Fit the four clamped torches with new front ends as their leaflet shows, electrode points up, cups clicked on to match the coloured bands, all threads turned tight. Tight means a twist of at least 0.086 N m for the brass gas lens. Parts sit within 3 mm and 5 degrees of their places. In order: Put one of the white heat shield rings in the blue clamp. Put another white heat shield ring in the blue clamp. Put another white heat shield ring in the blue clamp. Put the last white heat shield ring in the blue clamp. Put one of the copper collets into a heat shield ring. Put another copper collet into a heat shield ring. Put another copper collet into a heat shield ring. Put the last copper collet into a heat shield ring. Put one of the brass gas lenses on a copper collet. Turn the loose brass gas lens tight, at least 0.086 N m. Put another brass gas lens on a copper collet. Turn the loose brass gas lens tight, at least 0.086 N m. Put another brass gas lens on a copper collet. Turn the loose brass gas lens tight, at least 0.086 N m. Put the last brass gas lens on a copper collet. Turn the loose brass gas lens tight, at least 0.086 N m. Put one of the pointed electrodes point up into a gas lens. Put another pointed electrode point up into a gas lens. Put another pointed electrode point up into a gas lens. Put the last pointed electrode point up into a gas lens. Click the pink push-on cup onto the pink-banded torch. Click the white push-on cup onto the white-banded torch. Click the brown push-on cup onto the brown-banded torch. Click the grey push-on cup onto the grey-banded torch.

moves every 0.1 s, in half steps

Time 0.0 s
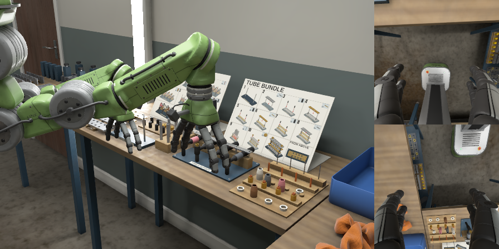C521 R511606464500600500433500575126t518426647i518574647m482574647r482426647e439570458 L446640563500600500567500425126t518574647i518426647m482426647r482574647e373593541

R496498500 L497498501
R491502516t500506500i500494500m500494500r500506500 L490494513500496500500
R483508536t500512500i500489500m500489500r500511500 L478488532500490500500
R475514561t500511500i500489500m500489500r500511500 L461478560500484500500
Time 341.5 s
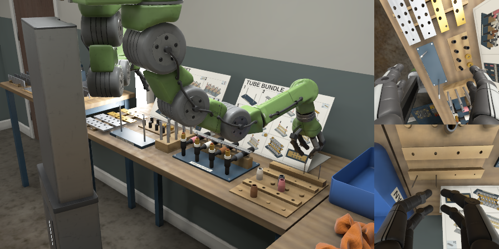C521 R611646558524594525429500570016t518484647i518516646m482516646r482485646e532597499 L439619666500600500592500540126t518574647i518426647m482426647r482574647e438583593

hold
R499518497
R501538498
R499542497
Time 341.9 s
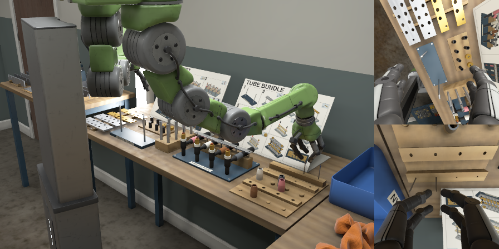C521 R611651558524594524429500570016t518484647i518516646m482516646r482485646e532597499 L439619666500600500592500540126t518574647i518426647m482426647r482574647e438583593

R499532497
R498518496
hold
hold
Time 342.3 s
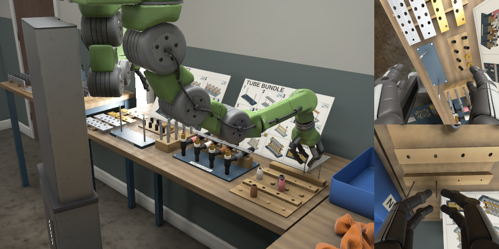C521 R611654558524594525429500570016t518484647i518516646m482516646r482485646e532598499 L439619666500600500592500540126t518574647i518426647m482426647r482574647e438583593

Rt500504499i500498500m500498500r500502500
Rt500506499i500495500m500496500r500504500
hold
Rt500504500i500495500m500496500r500504500
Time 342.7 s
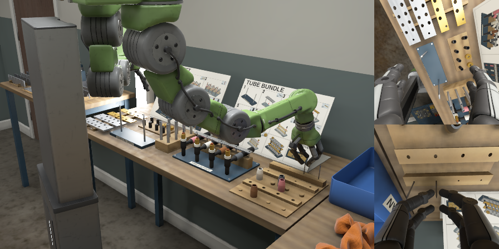C521 R611654558524594525429500570007t518489646i518512646m482512646r482488646e532598499 L439619666500600500592500540126t518574647i518426647m482426647r482574647e438583593

Rt500504500i500495500m500496500r500504500
Ri500495500m500496500r500504500
Rt500504500i500495500m500496500r500504500
Rt500499500i500500499m500495500r500504500
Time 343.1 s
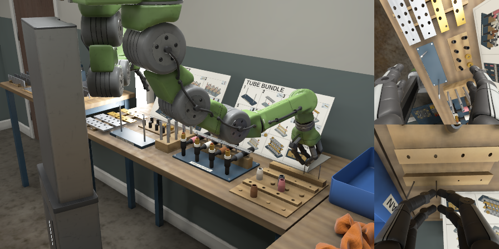C521 R611654558524594525429500570000t518492647i518509647m482508646r482492646e532598499 L439619666500600500592500540126t518574647i518426647m482426647r482574647e438583593

Ri500500499r500504500
Rt500503499i500495498m500497499r500502499
Rm500498498
hold
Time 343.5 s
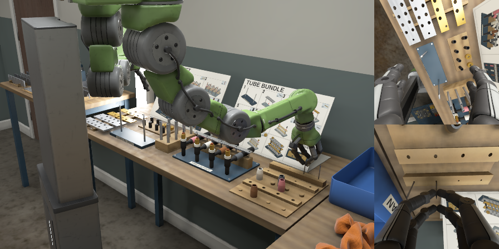C521 R611654558524594525429500570000t518492647i518508647m482507646r482493646e532598499 L439619666500600500592500540126t518574647i518426647m482426647r482574647e438583593

Ri500495499r500502499
Ri500495498
hold
R499496497
R499478497
R499458497
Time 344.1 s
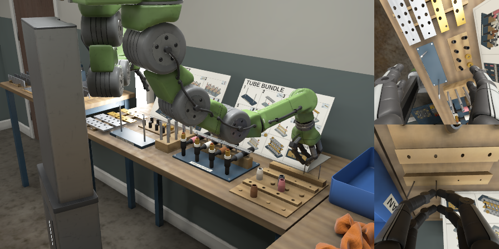C521 R611653558524594525429500570000t518492647i518507647m482507646r482493646e532598499 L439620666500600500592500540126t518574647i518426647m482426647r482574647e438583593

R498446499
R499444497
R499440497
R499440497
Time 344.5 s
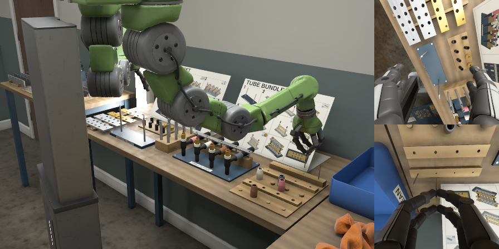C521 R611642558524594525429500570000t518492647i518507647m482507646r482493646e533596499 L439619666500600500592500540126t518574647i518426647m482426647r482574647e438583593

R497440498
R493438500
R470436503
R441442509
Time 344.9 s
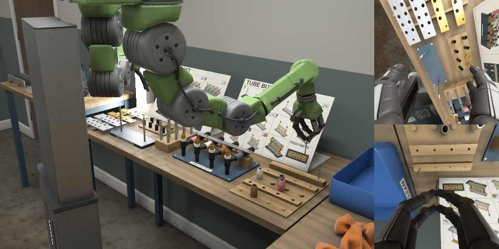C521 R610631558524594525429500570000t518492647i518507647m482507646r482493646e533593500 L439619666500600500592500540126t518574647i518426647m482426647r482574647e438583593

R406464517
R382482523
R367496524
R366498525
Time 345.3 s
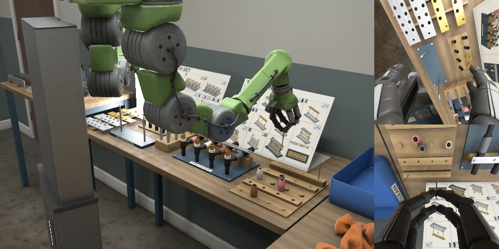C521 R590624562525594525429500570000t518492647i518507647m482507646r482493646e520598500 L439620666500600500592500540126t518574647i518426647m482426647r482574647e438583593

R367500524
R366498525
R366498525
R366498525
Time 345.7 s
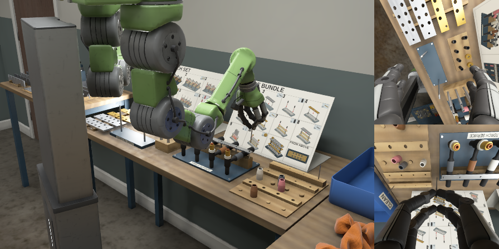C521 R560623569525594525429500570000t518492647i518507647m482507646r482493646e506603498 L439619666500600500592500540126t518574647i518426647m482426647r482574647e438583593

R367500524
R376500522
R407510515
R444518509
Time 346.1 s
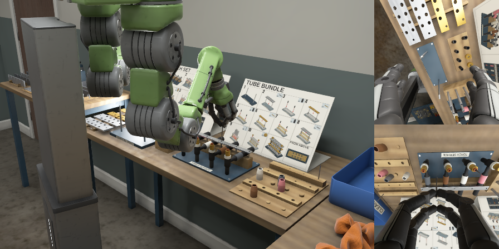C521 R538623573525594525429500570000t518492647i518507647m482507646r482493646e497605496 L439619666500600500592500540126t518574647i518426647m482426647r482574647e438583593

R475518504
R488510500
hold
hold
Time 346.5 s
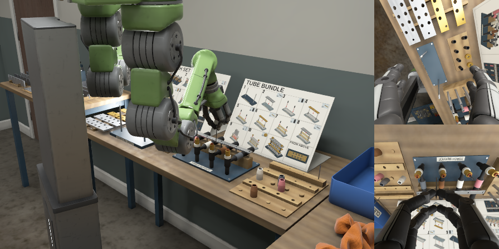C521 R533626574524594525429500570000t518492647i518507647m482507646r482493646e495606496 L439619666500600500592500540126t518574647i518426647m482426647r482574647e438583593

hold
hold
hold
hold
hold
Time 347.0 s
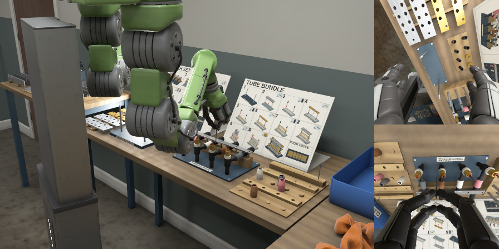C521 R533626574524594525429500570000t518492647i518507647m482507646r482493646e495606496 L439619666500600500592500540126t518574647i518426647m482426647r482574647e438583593

R492502505
R484502511499500497500
R480502514499500495500
R480504514
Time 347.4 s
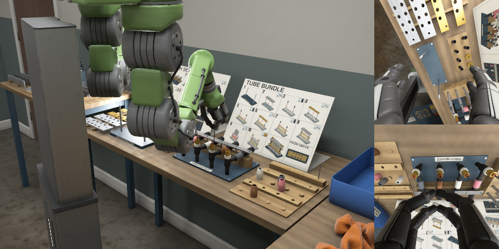C521 R530627576526594524429502570000t518492647i518507647m482507646r482493646e494606497 L439619666500600500592500540126t518574647i518426647m482426647r482574647e438583593

R488510509
R495516501
R499524497
R500532496
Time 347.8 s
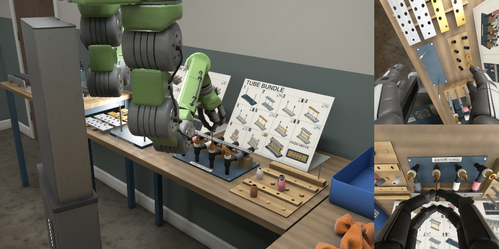C521 R529630578526594524429502570000t518492647i518507647m482507646r482493646e494607497 L439620666500600500592500540126t518574647i518426647m482426647r482574647e438583593

R500536496501500498500
R499536497
R498536496
R499532497
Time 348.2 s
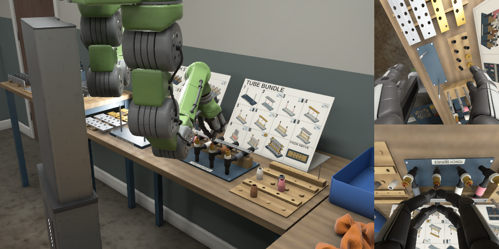C521 R529638578527593524429503570000t518492647i518507647m482507646r482493646e493610495 L439619666500600500592500540126t518574647i518426647m482426647r482574647e438583593

R499520497
hold
hold
Ri500497499
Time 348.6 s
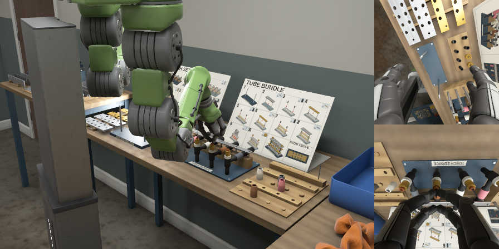C521 R529641578527593524429503570000t518492647i518507647m482507646r482493646e493611494 L439619666500600500592500540126t518574647i518426647m482426647r482574647e438583593

Rt500501500i500499500m500499500r500501500
Rt500499500i500501500m500501500r500499500
Rt500498500i500501500m500502500r500498500
Rt500498500i500502500m500502500r500498500
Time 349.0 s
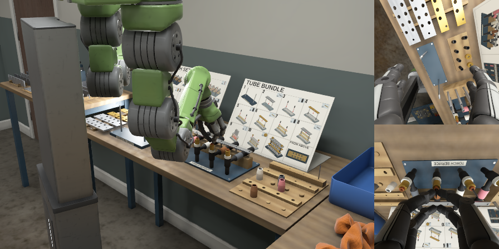C521 R529641578527593524429503570002t518491647i518509647m482508646r482492646e493611494 L439619666500600500592500540126t518574647i518426647m482426647r482574647e438583593

Rt500497500i500503500m500503500r500497500
Rt500494500i500506500m500506500r500494500
Ri500506499m500506500r500494500
Rr500495500
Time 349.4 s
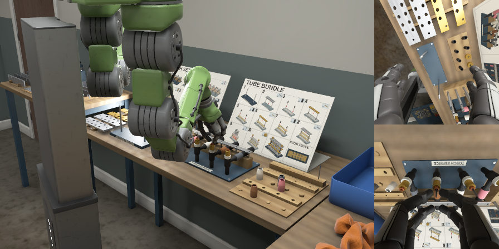C521 R529641578527593524429503570012t518485647i518514647m482513646r482487646e493611494 L439619666500600500592500540126t518574647i518426647m482426647r482574647e438583593

Ri500502500
hold
hold
R499494497m500501500
R499476497
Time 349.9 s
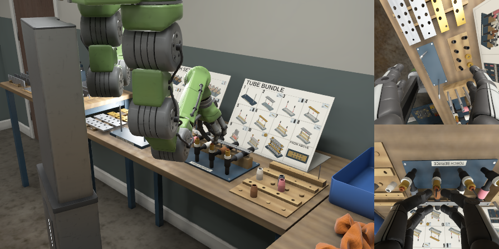C521 R529641578527593524429503570016t518484647i518516647m482515646r482485646e493611494 L439619666500600500592500540126t518574647i518426647m482426647r482574647e438583593

R502456497
R510438494
R525434489
R557452478
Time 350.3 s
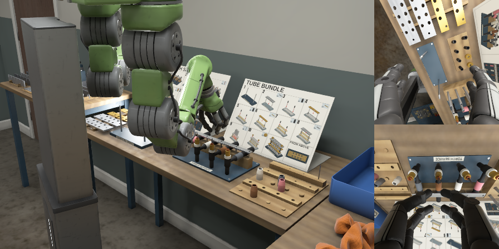C521 R531630577527593524429502570016t518484647i518516647m482516646r482485646e494608497 L439620666500600500592500540126t518574647i518426647m482426647r482574647e438583593

R592476466499500502500
R614496461
R620502459
R621508458500500500500
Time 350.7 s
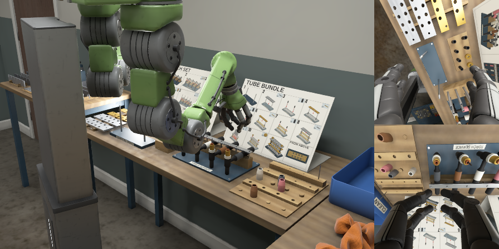C521 R552627570526594524428502570016t518484647i518516647m482516646r482485646e502606497 L439619666500600500592500540126t518574647i518426647m482426647r482574647e438583593

R621506458
R619506457
R619504459
R621506458502500501500
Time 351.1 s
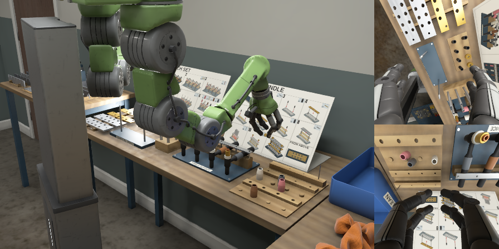C521 R574629563525594524428501570016t518484647i518516647m482516646r482485646e514603497 L439619666500600500592500540126t518574647i518426647m482426647r482574647e438583593

R621506458
R621506458
R620508459
R614514461
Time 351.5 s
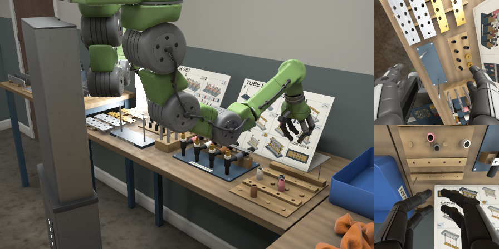C521 R603631554524594524428500570016t518484647i518516647m482516646r482485646e528598497 L439619666500600500592500540126t518574647i518426647m482426647r482574647e438583593

R603524463
R577542471501502498500
R552558479
R525560489
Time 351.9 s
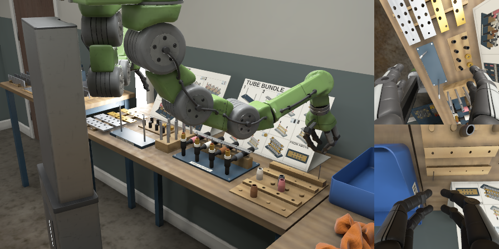C521 R620639548524594524429500570016t518484647i518516647m482516646r482485646e538593496 L439619666500600500592500540126t518574647i518426647m482426647r482574647e438583593

R509548496
R498530499
R496514500
R496504500500500500500
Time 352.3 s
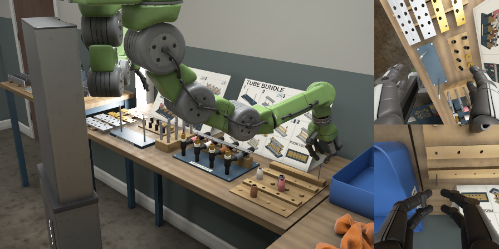C521 R621646548524594525429500570016t518484647i518516647m482516646r482485646e538595496 L439619666500600500592500540126t518574647i518426647m482426647r482574647e438583593

R498502499
hold
hold
hold
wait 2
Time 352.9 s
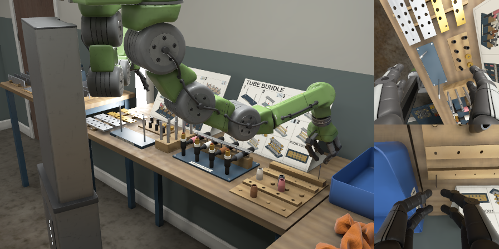C521 R621647548524594524429500570016t518484647i518516647m482516646r482485646e538594496 L439619666500600500592500540126t518574647i518426647m482426647r482574647e438583593

R498516496
R498534496
R498540496
R501528498
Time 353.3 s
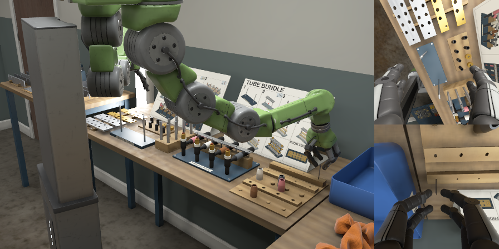C521 R621653548524594524429500570016t518484647i518516647m482516646r482485646e538595496 L439619666500600500592500540126t518574647i518426647m482426647r482574647e438583593

R499516497
hold
hold
Rt500504499i500497500m500498500r500502500
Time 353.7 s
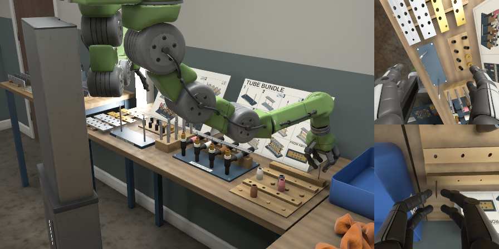C521 R621654548524594524429500570015t518484647i518516647m482516646r482485646e538596495 L439619666500600500592500540126t518574647i518426647m482426647r482574647e438583593

Rt500506499i500495500m500496500r500504500
Rt500506500i500495500
Rt500505500i500495500m500496500r500504500
Rt500505500i500495500m500496500r500504500
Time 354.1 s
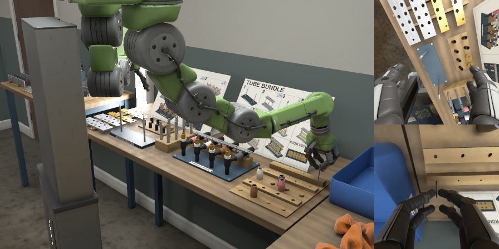C521 R621654548524594524429500570003t518492647i518510647m482512646r482489646e538596495 L439619666500600500592500540126t518574647i518426647m482426647r482574647e438583593

Rt500505500i500495500m500496500r500504500
Rt500501500i500499500m500496500r500504500
Rm500496500r500504500
Rt500499499m500496500r500504500
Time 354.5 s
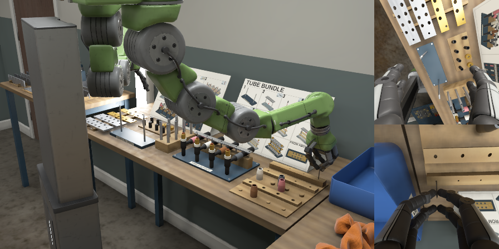C521 R621654548524594524429500570001t518492647i518510647m482508646r482493647e538596495 L439619666500600500592500540126t518574647i518426647m482426647r482574647e438583593

Rt500503499i500495498m500499499r500502499
Rt500505499i500494498m500498499r500502499
R499496497r500502498
R499478497
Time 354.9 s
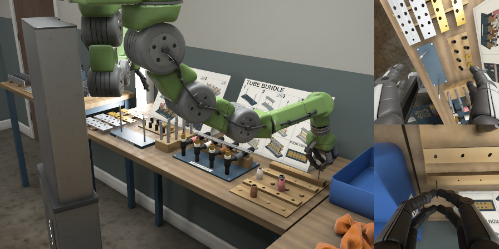C521 R621654548524594524429500570000t518494647i518509647m482507646r482494646e538596496 L439619666500600500592500540126t518574647i518426647m482426647r482574647e438583593

R499460497
R499446497t500503498m500498499
R499444497
R499442497
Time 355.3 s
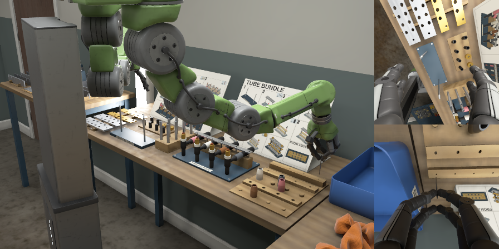C521 R621643548524594524429500570000t518494647i518509647m482507646r482493646e538594496 L439619666500600500592500540126t518574647i518426647m482426647r482574647e438583593

R499444497
R497442498
R494440499
R476438502
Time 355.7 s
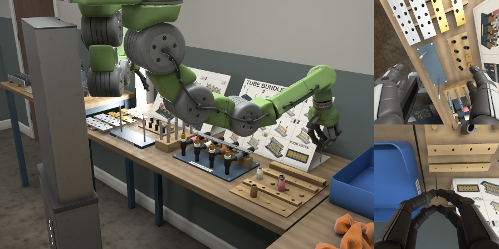C521 R620632548524594524429500570000t518494647i518509647m482507646r482493646e539591496 L439619666500600500592500540126t518574647i518426647m482426647r482574647e438583593

R453440505
R417458511
R389478515
R372494520
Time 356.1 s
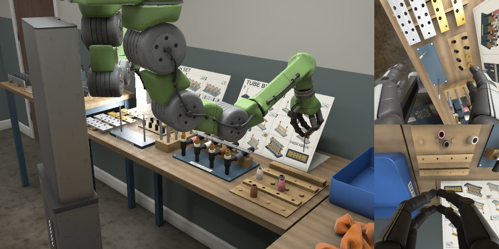C521 R602624551525594525429500570000t518494647i518509647m482507646r482493646e530595496 L439619666500600500592500540126t518574647i518426647m482426647r482574647e438583593

R369496520
R369498520
R370500518
R370500518
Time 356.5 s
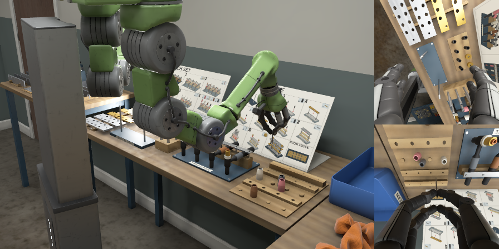C521 R579623555525594525429501570000t518494647i518509647m482507646r482493646e514603494 L439620666500600500592500540126t518574647i518426647m482426647r482574647e438583593

R369498520
R369498520
R380500517
R411510512
